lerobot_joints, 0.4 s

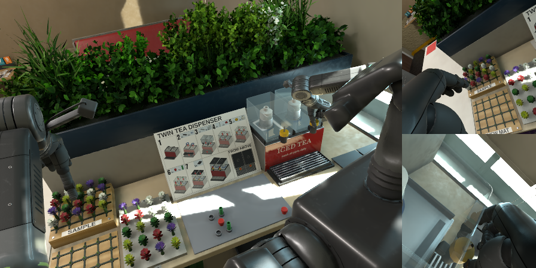R joints 113 53 -124 92 74 -98 132, 471 -440 1018, 0 -2 -100, -11 -99 2, 10, tips 2 30 124, 29 64 126, 7 45 69, -10 41 62, -22 41 56. L joints 10 114 21 94 111 -80 12, 376 463 1314, 0 0 -100, -100 0 0, 96, tips 15 12 123, 21 -106 124, 4 -106 125, -13 -107 122, -28 -104 102. Torso joints 345. Base. Camera -143 393 1670, 74 -36 -56, -51 -85 -13
{"right_j1.pos": 112.5, "right_j2.pos": 52.8, "right_j3.pos": -124.5, "right_j4.pos": 91.7, "right_j5.pos": 74.3, "right_j6.pos": -98.3, "right_j7.pos": 131.6, "right_grip.pos": 10, "right_thumb_x.pos": 1.7, "right_thumb_y.pos": 29.5, "right_thumb_z.pos": 124.4, "right_index_x.pos": 29.1, "right_index_y.pos": 63.8, "right_index_z.pos": 125.7, "right_middle_x.pos": 6.5, "right_middle_y.pos": 44.6, "right_middle_z.pos": 69.3, "right_ring_x.pos": -9.8, "right_ring_y.pos": 41.1, "right_ring_z.pos": 62.4, "right_little_x.pos": -22.0, "right_little_y.pos": 40.8, "right_little_z.pos": 55.8, "left_j1.pos": 10.1, "left_j2.pos": 113.9, "left_j3.pos": 20.6, "left_j4.pos": 93.5, "left_j5.pos": 110.8, "left_j6.pos": -80.2, "left_j7.pos": 11.6, "left_grip.pos": 100, "left_thumb_x.pos": 15.0, "left_thumb_y.pos": 12.0, "left_thumb_z.pos": 123.1, "left_index_x.pos": 21.1, "left_index_y.pos": -105.6, "left_index_z.pos": 124.2, "left_middle_x.pos": 4.0, "left_middle_y.pos": -106.2, "left_middle_z.pos": 125.3, "left_ring_x.pos": -12.6, "left_ring_y.pos": -106.9, "left_ring_z.pos": 121.5, "left_little_x.pos": -28.1, "left_little_y.pos": -104.4, "left_little_z.pos": 102.2, "t1.pos": 344.7, "forward.pos": 0.0, "left.pos": 0.0, "turn_left.pos": 0.0}

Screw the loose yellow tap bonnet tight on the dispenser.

{"right_j1.pos": 112.4, "right_j2.pos": 52.6, "right_j3.pos": -124.4, "right_j4.pos": 91.5, "right_j5.pos": 74.4, "right_j6.pos": -98.3, "right_j7.pos": 131.5, "right_grip.pos": 1, "right_thumb_x.pos": 20.1, "right_thumb_y.pos": 44.9, "right_thumb_z.pos": 118.9, "right_index_x.pos": 18.8, "right_index_y.pos": 49.2, "right_index_z.pos": 119.6, "right_middle_x.pos": 6.5, "right_middle_y.pos": 44.6, "right_middle_z.pos": 68.5, "right_ring_x.pos": -9.8, "right_ring_y.pos": 41.1, "right_ring_z.pos": 61.7, "right_little_x.pos": -21.8, "right_little_y.pos": 40.8, "right_little_z.pos": 55.8, "left_j1.pos": 10.0, "left_j2.pos": 113.9, "left_j3.pos": 20.6, "left_j4.pos": 93.5, "left_j5.pos": 110.8, "left_j6.pos": -80.2, "left_j7.pos": 11.6, "left_grip.pos": 100, "left_thumb_x.pos": 15.0, "left_thumb_y.pos": 12.0, "left_thumb_z.pos": 123.1, "left_index_x.pos": 21.1, "left_index_y.pos": -105.6, "left_index_z.pos": 124.2, "left_middle_x.pos": 4.0, "left_middle_y.pos": -106.2, "left_middle_z.pos": 125.3, "left_ring_x.pos": -12.6, "left_ring_y.pos": -106.9, "left_ring_z.pos": 121.5, "left_little_x.pos": -28.1, "left_little_y.pos": -104.4, "left_little_z.pos": 102.2, "t1.pos": 344.7, "forward.pos": -0.1, "left.pos": 0.0, "turn_left.pos": 0.0}
